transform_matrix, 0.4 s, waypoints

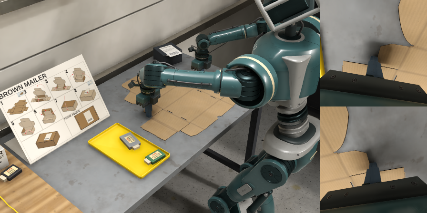R 523 -190 12, 1 -1 -100, -1 -100 1, 0. L 524 202 12, 0 1 -100, 0 -100 -1, 0. Base. Camera -489 1277 1120, 54 -61 -59, -76 -65 -1
right matrix: 1.000 -0.011 0.006 0.523 -0.011 -1.000 -0.010 -0.190 0.006 0.010 -1.000 0.012; gripper: 0.000
left matrix: 1.000 -0.003 -0.001 0.524 -0.003 -1.000 0.010 0.202 -0.001 -0.010 -1.000 0.012; gripper: 0.000
base: 0.000 0.000 0.000

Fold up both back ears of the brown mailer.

right matrix: 1.000 -0.002 0.008 0.523 -0.002 -1.000 0.006 -0.171 0.008 -0.006 -1.000 0.053
left matrix: 1.000 0.000 0.000 0.524 0.000 -1.000 0.000 0.183 0.000 0.000 -1.000 0.054
